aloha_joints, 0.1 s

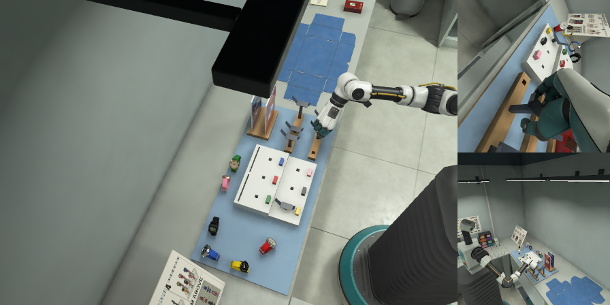R joints 9 47 95 76 -73 -77, 467 -395 89, 33 -10 -94, 29 96 0, 22, tips 15 21 124, 15 73 125, 7 43 74, -10 40 66, -21 39 60. Torso joints 450. Base. Camera 696 453 1397, 9 -49 -87, -100 -7 -7
[0.158, 0.812, 1.664, 1.332, -1.274, -1.345, 0.23, 0.015, 0.021, 0.124, 0.015, 0.073, 0.125, 0.007, 0.043, 0.074, -0.010, 0.040, 0.066, -0.021, 0.039, 0.060, 0.450, 0.000, 0.000, 0.000]

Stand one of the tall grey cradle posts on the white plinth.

[0.158, 0.813, 1.665, 1.331, -1.274, -1.344, 0.19, 0.014, 0.025, 0.124, 0.015, 0.068, 0.125, 0.007, 0.043, 0.074, -0.010, 0.040, 0.065, -0.021, 0.039, 0.060, 0.450, 0.000, 0.000, 0.000]
